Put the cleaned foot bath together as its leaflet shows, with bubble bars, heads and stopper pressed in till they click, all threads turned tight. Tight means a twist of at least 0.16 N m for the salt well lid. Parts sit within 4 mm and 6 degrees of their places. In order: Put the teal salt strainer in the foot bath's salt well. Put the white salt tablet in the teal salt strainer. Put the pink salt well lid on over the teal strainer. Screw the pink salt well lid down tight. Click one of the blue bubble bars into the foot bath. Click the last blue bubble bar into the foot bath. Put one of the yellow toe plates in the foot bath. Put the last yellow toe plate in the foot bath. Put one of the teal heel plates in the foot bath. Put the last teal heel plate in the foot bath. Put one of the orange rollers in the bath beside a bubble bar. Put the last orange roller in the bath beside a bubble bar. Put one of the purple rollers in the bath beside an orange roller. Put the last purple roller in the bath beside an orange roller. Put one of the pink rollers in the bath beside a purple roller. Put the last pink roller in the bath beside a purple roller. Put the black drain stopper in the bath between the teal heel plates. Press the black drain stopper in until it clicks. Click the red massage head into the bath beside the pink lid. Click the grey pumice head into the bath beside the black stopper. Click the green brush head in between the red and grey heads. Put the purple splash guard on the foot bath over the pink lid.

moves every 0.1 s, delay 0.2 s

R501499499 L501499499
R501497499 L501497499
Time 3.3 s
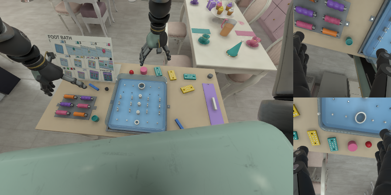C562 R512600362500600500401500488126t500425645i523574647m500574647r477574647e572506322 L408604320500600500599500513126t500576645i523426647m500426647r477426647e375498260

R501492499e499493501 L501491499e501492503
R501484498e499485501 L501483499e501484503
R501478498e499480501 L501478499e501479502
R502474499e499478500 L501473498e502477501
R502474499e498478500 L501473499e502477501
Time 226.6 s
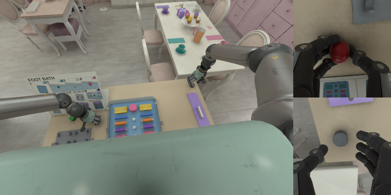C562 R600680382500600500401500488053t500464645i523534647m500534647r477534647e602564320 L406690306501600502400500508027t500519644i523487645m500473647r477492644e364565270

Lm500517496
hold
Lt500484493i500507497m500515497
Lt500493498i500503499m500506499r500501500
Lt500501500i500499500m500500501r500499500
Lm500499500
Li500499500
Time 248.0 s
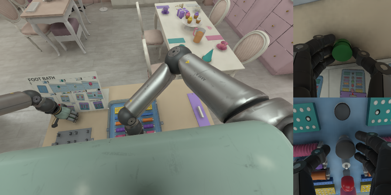C562 R484677278497600499401497488046t500468644i523531647m500532646r477531647e530570326 L366688311500600500401500513030t500524645i523479646m500476647r477479646e360560260

R498495499 L502490499i500503499m500508498r500503499
R497490498 L504480499t500494499
R499484498 L512471498i500502500m500510498
R503479500t500501501i500498500m500498500r500498500 L521465496r500501500
R515475505t500504501i500495500m500495500r500495500 L533467494
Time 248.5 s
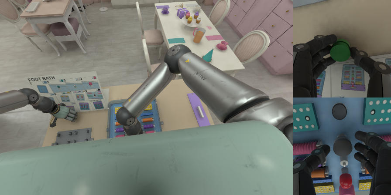C562 R483674277497600499401497488045t500468644i523531647m500531647r477531647e530569326 L367683310500600500401500513029t500521644i523482645m500475647r477482645e360558258

R529475510i500495500m500495500r500495500 L542472493499499500500t500493498i500501500m500511497r500501500
R541481515500499499500t500505500i500495500m500495500r500495500e536479513 L548476493
R549489518t500506500i500495500m500495500r500495500e546482512 L551480493
R552495519t500504499i500498500m500499500r500499500e555486509 L551485491500499500500
R552498518t500507498i500497499m500497499r500497499 L551487491
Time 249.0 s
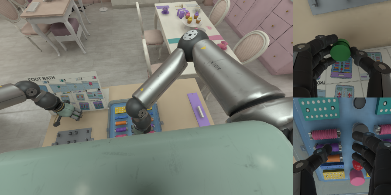C562 R497662283497600499401497487035t500472645i523526647m500525647r477525647e540559332 L387667307500600500401500513028t500521644i523483645m500475647r477483645e358554253

R552500518t500501500i500499500m500499500r500499500 L552488491
R552501519t500503500i500498500m500498500r500498500 L552490490
R551502519t500499500i500499500m500500501r500500501e574500484 L552491490499499500500
R550503518501499499500t500499500m500499500e578510475 L552492491e518502542
R551504518e577508466 L552493491500499500500e523503545
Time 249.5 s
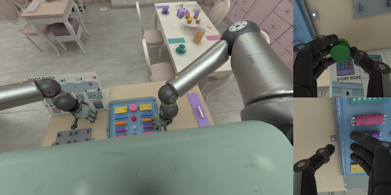C562 R525662293498600499401497487027t500477645i523522647m500523646r477522646e575554333 L415661302500600500401500511028t500521644i523484645m500475647r477484645e361554264

R552505518r500499500e572504458 L552493491e527506545
R552505519e566502453 L553494491e534507546
R552505519 L552495490e540508546
R550506519500499499500 L552497491500499499500e547501546
R550506519e537498455 L552499491e555496546
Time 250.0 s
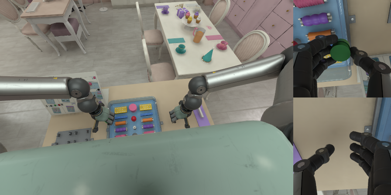C562 R553664304499600500401498486028t500476645i523522646m500522646r477522647e615557313 L443658298500600500401500510028t500521644i523484645m500475647r477484645e374557287

R549507518501499500500e533501454 L550502491500499500500
R551508518 L551505490e562505534
R549508519 L545510492e556502526
R548510519 L537516493e546508517
R544513517501499499500 L522519495
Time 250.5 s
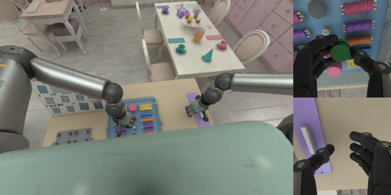C562 R581669314499600500401499485028t500476645i523522646m500522646r477522647e634555288 L471659293500600500400500509028t500521644i523484645m500475647r477484645e404558311

R537515514 L508518497
R524516510 L501512499
R513517505 L499504499
R505510501
hold
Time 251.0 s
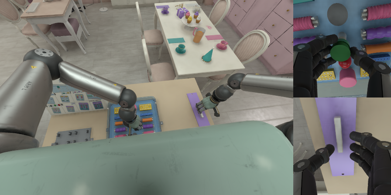C562 R601677322500600500401500484028t500476645i523522646m500522646r477522647e638555280 L480668292500600500400500509028t500521644i523484645m500475647r477484645e418564315

R499499499
hold
hold
L499499499500499500500
R498499499
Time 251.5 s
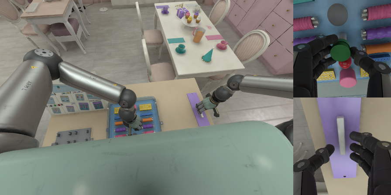C562 R602679322500600500401500484028t500476645i523522646m500522646r477522647e637556281 L480668292500600500400500509028t500521644i523484645m500475647r477484645e418564315

R497498499
hold
L499500499
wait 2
L497505499499500497500t500492498i500502500m500513497r500502500
L495511498499500494500t500486495i500505499m500516495r500505499
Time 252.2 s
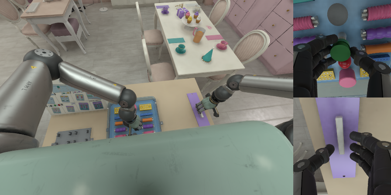C562 R601679322500600500401500484028t500476645i523522646m500522646r477522647e637556281 L480668292500600500400500508028t500521644i523484645m500475647r477484645e418564315

L495511498
L498507499500500498500i500504499m500517495
L500506499t500489497i500501500m500514496r500501500
L500505499t500487496i500501500m500518495r500501500
L498504499t500479491i500505498m500523493r500506498
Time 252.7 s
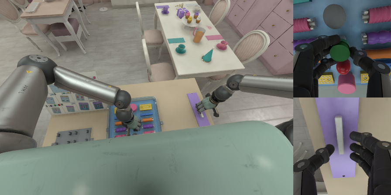C562 R601679322500600500401500484028t500476645i523522646m500522646r477522647e638556282 L479672291506600499400506508027t500520644i523488644m500475647r477488644e412568312

L497504499t500477490i500507497m500524492r500507497
L497505499t500476489i500507497m500527491r500507497
L498507499i500505498m500529490r500504499
L499509499
L499509499t500479490i500503499
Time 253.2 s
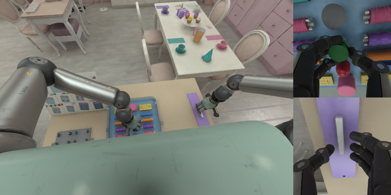C562 R601679323500600500401500484028t500476645i523522646m500522646r477522647e637556282 L479674292506600499401506508026t500517643i523492643m500473647r477492643e410569312

L499507499
L499508499t500477489m500523494
hold
hold
L500505499
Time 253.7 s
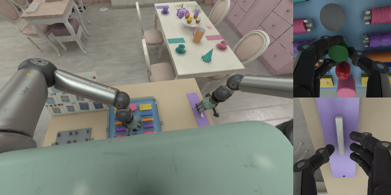C562 R601679323500600500401500484028t500476645i523522646m500522646r477522647e637556282 L479675292507600499401507508026t500516643i523493643m500473647r477493643e410570311

L500503499
L500500499
L500499499
L500499499
Li500504498m500526492r500503498
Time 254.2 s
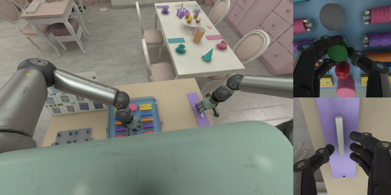C562 R601679323500600500401500484028t500476645i523522646m500522646r477522647e637556282 L478675292506600499401506508026t500515643i523492643m500472648r477493643e410570311

hold
hold
R502506496500501500500 L500502499
R504513495 L500505499t500484493i500503499m500520495r500502499
R502516496 L500506499t500495498i500501500m500507499r500501500
R500516498t500501500i500499500m500499500r500497499 Lt500501500i500499500m500500501r500499500
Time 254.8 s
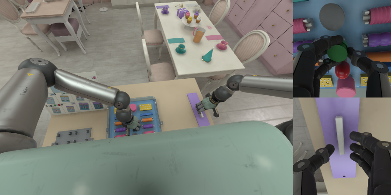C562 R602680322500600500401500485028t500476645i523522646m500522646r477522647e637556282 L479675292506600499401506508026t500515643i523492643m500472648r477493643e410570311

R499513499t500504500i500496500m500496500r500496499 Lm500499500
R499509500t500505499i500498500m500498500
R500504499t500500501r500499500 Lt500499500i500498501r500498501
R500500499t500502500i500497500m500497500r500497500 Lt500501500i500495501m500498500r500495501
Rt500504500i500495500m500495500r500496500 Lt500506501i500488503m500495500r500487503
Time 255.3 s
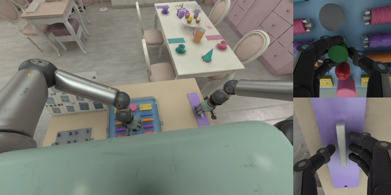C562 R602688321500600500401500485023t500479644i523520646m500520646r477519646e635559285 L478675292506600499401506508030t500518643i523493642m500469648r477494642e410570311

Rr500496500 Lt500513501i500477504m500492499r500476504
Rt500504500i500495500m500495500r500496500 L500502499500500500500t500517502i500470505m500494499r500471504
Rt500504500i500495500m500495500r500496500 Lt500511501i500469504m500498499r500474502
Rt500504500i500495500m500495500r500496500 Lt500505501i500491501m500502499r500493501
Rt500499500i500498500m500498500r500498500 Li500503500r500503500
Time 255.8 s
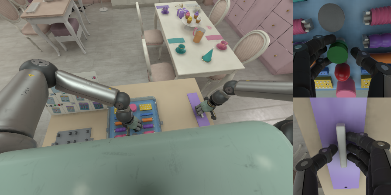C562 R602688321500600500401500485013t500483644i523514647m500514647r477514646e636559285 L479676292506600498401506508050t500530644i523470646m500463647r477469646e411571311

Rt500509496i500496498m500496498r500496498 Li500507500m500503500r500507500
Rt500519491i500491496m500491496r500491496 L499500499m500503500
Rt500525487i500488495m500488495r500488495 Lm500503500
R499498499i500488495m500488495 L500499499m500503500
R498490499i500487495m500487495r500488495 L502495499
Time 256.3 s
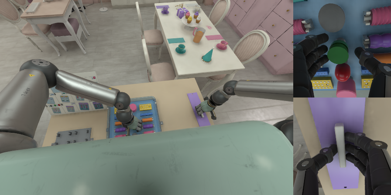C562 R602688321500600500401500485009t500485644i523512646m500512646r477512646e635559285 L479676291506600498401506508050t500533645i523468646m500466647r477468646e411571311

R497480499500499499500 L504490499
R493469499500496499500r500487495 L502484499
R486462499500492500500 L497480499e500483504
R474462499500488500500 L484479504e485478499
R464465500500486500500 L469479510500500501500
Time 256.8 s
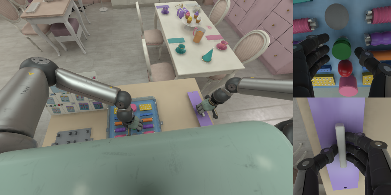C562 R601680321500600500402500482008t500486644i523512646m500512646r477512646e637557281 L480672291506600498401506508047t500533645i523469646m500468647r477469646e411569312

R456470501500485500500 L458481513
R452476500499484499500 L452483513500500501500
R450481500499483499500 L449487508
R450485500500482500500 L449492501500500502500
R450488500500481500500 L449496492e459488464
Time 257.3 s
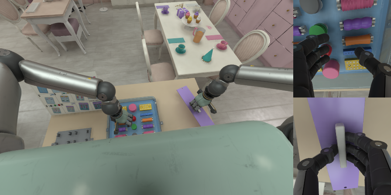C562 R581663322500600500410500457008t500486644i523512646m500512646r477512646e634554288 L463662297505600499400505508047t500533645i523469646m500468647r477469646e394556305

R450490500500481500500 L451500484501500502500e460494459
R449492500500481500500 L453504479e458507448
R448493500500481500500 L454507474500500502500e462510445
R447494500500480500500 L457508473e470509444
R448495501500480501500 L463508475e475507444
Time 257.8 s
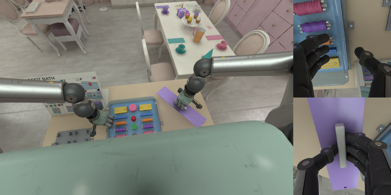C562 R554657323501600500431501428008t500486644i523512646m500512646r477512646e618554310 L435660292502600500400502508047t500533645i523469646m500468647r477469646e370553282

R449497501500480501500 L472507479501500501500
R449497500500481500500e445493527 L482504485
R450497500500481500500e440485524 L491502492500500501500
R450497502500481500500e444490517
R449497502500482501500e448498512 Le501499503
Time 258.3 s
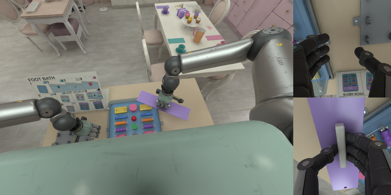C562 R522655324500600500466500406008t500486644i523512646m500512646r477512646e584552331 L417664281500600500400500508047t500533645i523469646m500468647r477469646e358556254

R450497501500484501500e448499508
R450498500500484500500
R450497500501485501500
R452500500500487501500
R458502500500490501500t500522489i500486494m500486494r500487494
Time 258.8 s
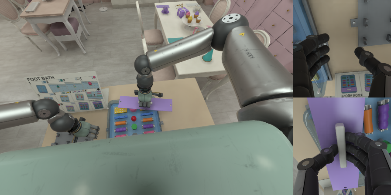C562 R496653325501600500495500400008t500486644i523512646m500512647r477512646e561550334 L417664280500600500400500508047t500533645i523469646m500468647r477469646e358555254

R471505500501494501500
R484508500501496500500
R494506500
R499501499500500501500
hold
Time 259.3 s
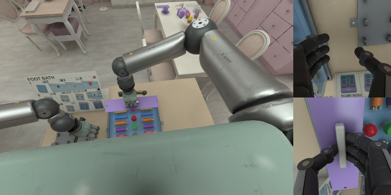C562 R477656326501600500512500401008t500486644i523512646m500512646r477512646e542552332 L417664280500600500400500508047t500533645i523469646m500468647r477469646e358556254

R502499499
hold
hold
R502499499
R503499499
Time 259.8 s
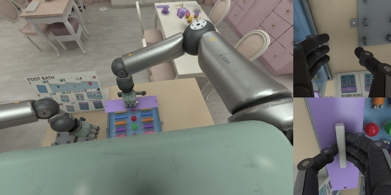C562 R476657326500600500512500401008t500486644i523512646m500512646r477512646e542553332 L417664280500600500400500508047t500533645i523469646m500468647r477469646e358556254

R503499499
hold
hold
R501500499
R502506499497500499500
R502511500494500498500
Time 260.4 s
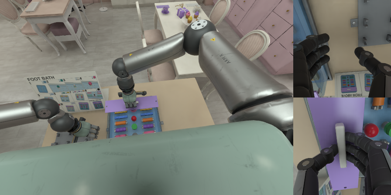C562 R477657326500600500512500401008t500486644i523512646m500512646r477512646e542553332 L417664280500600500400500508047t500533645i523469646m500468647r477469646e358556254

R502510500 L501499499
R501507500
R501506499
R501505499
R501504499
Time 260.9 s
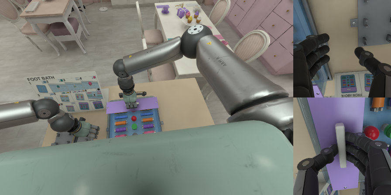C562 R477661326502600495512494401008t500486644i523512646m500512646r477512646e541556332 L417664280500600500400500508047t500533645i523469646m500468647r477469646e358555254

R501503499
R501502499
R501500499
Rt500521490
hold
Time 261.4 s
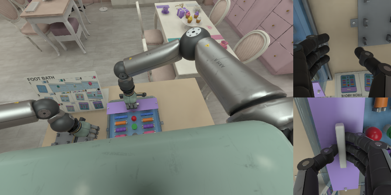C562 R477664326502600495512495401008t500486644i523512646m500512646r477512646e541558332 L417664280500600500400500508047t500533645i523469646m500468647r477469646e358556254

Rt500516493i500489495m500489495r500490496
Rt500506498i500496499m500496499r500497499
Rt500500499i500501500m500501500r500501500
Rt500499500
Ri500501500m500501500r500501500
Ri500501500m500501500r500501500
Rt500498500i500503500m500503500r500503500
Rt500494500i500506500m500507500r500505500
Rt500493500m500506500r500505500
Rt500495501
R501498499t500499501m500501500
R502490499
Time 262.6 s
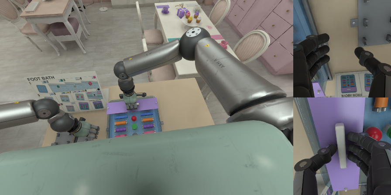C562 R477664326502600495512495401022t500480644i523518647m500519647r477518646e541558332 L417664280500600500400500508047t500533645i523469646m500468647r477469646e358555254

R504481499t500499500i500503500m500502500r500503500
R513478496t500495500i500506500m500506500r500506500
R523479492t500491500i500509500m500509500r500509500e522483504
R529480490t500489500i500511500m500511500r500511500
R532481490t500488500i500511500m500511500r500512500
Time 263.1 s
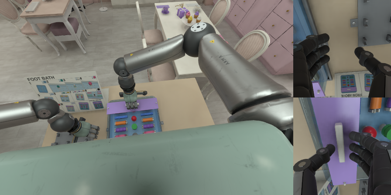C562 R481657324502600495512495401030t500476645i523523647m500523647r477523646e547552333 L417664280500600500400500508047t500533645i523469646m500468647r477469646e358555255

R534482489t500489500i500510500m500510500r500510500
R533481489
R532483489t500496500e526478499
R530484490e524473498
R528485491
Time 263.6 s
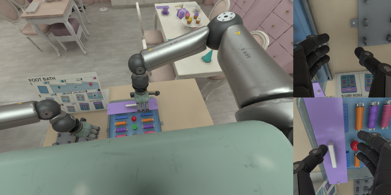C562 R496649320501600495512495401057t500462645i523537647m500537647r477536646e561548334 L417666280500600500400500508047t500533645i523469646m500468647r477469646e358556255

R524487492
R518491494
R514493496
R508496497
hold
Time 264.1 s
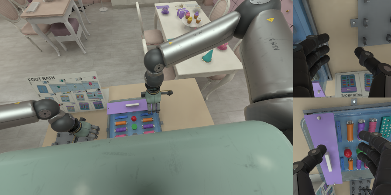C562 R509641316501600495512495401059t500461645i523538647m500538647r477538646e573538333 L417664280500600500400500508047t500533645i523469646m500468647r477469646e358556255

hold
hold
hold
hold
hold
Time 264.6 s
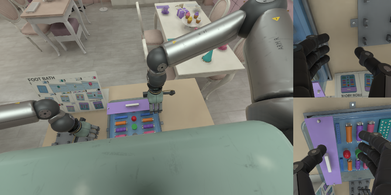C562 R511640315501600495512495401059t500461645i523538647m500538647r477538646e575538332 L417665280500600500400500508047t500533645i523469646m500468647r477469646e358556254

hold
hold
hold
hold
hold
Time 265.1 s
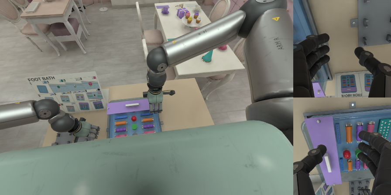C562 R511640315502600495512495401059t500461645i523538647m500538647r477538646e575538332 L417665280500600500400500508047t500533645i523469646m500468647r477469646e358556254

hold
hold
hold
hold
hold
